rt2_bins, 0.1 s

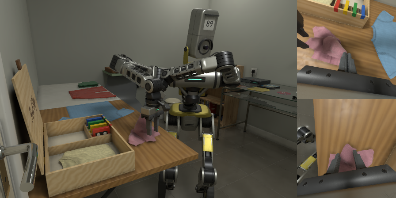R 454 -203 48, -1 -1 -100, 86 -51 0, 39. L 297 -265 99, 37 -53 -76, -81 -58 0, 2. Base. Camera 1257 -110 423, -95 -14 -27, -14 99 1

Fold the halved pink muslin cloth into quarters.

0 128 128 128 128 129 136 164 128 128 128 128 128 128 245 128 128 128
